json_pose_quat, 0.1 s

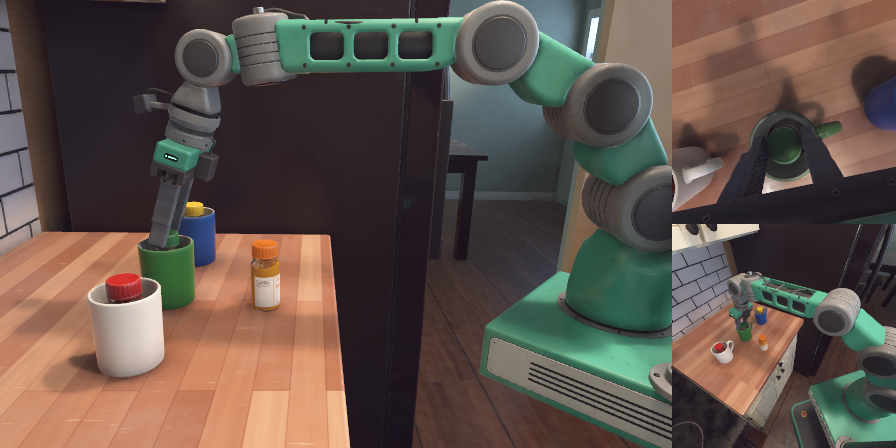R 582 437 1022, 24 20 -95, 64 -77 0, 38. Camera -81 787 1257, 64 -71 -29, -74 -68 3
{"arm": {"position": [0.582, 0.437, 1.022], "rotation": [0.052, -0.929, -0.337, -0.146], "gripper": 0.038}}

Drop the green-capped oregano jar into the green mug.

{"arm": {"rotation": [0.053, -0.929, -0.336, -0.146], "gripper": 0.052}}
